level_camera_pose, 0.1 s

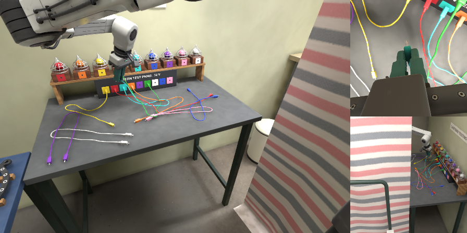R -258 330 800, -32 93 19, 50 0 86, 11. Base. Camera 1309, 1 56 83, 100 -1 0
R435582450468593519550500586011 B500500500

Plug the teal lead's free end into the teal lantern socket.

R441578458474593527572500570000
